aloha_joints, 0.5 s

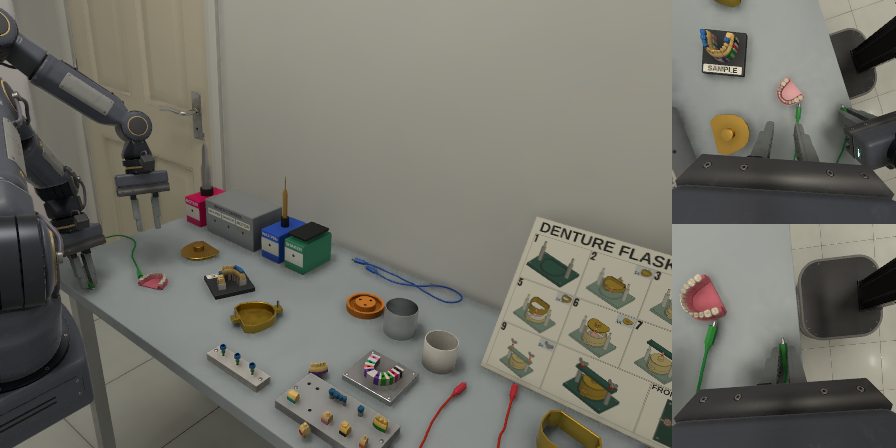R joints -70 88 -25 67 9 60 145, 337 193 16, 0 -29 -96, -100 1 0, 10. L joints 16 46 20 93 -23 52 -98, 482 162 118, -12 -27 -95, -92 40 0, 28. Torso joints 535. Base. Camera -120 -838 647, 72 55 -42, 62 -78 5
[0.273, 0.799, 0.341, 1.628, -0.404, 0.907, -1.705, 0.26, -1.218, 1.542, -0.436, 1.164, 0.163, 1.048, 2.529, 0.09, 0.535, 0.000, 0.000, 0.000]

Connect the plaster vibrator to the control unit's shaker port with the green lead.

[0.272, 0.787, 0.322, 1.727, -0.431, 0.820, -1.681, 0.26, -1.277, 1.253, -0.478, 1.564, 0.135, 0.941, 2.455, 0.00, 0.535, 0.000, 0.000, 0.000]
